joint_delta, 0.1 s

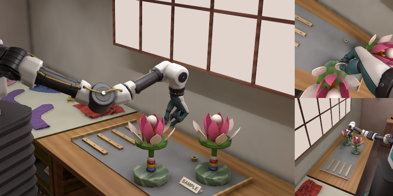R joints 39 55 59 49 -101 7, 397 -624 239, -38 36 -85, 76 -40 -51, 0, tips 15 39 125, 25 51 126, 6 53 124, -10 41 61, -21 40 55. Torso joints 430. Base. Camera -1087 -1291 915, 84 43 -33, 46 -89 1

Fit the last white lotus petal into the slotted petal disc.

R482503505510513503500t501506498i498497499m500497499r500500500l501500500 B500500500
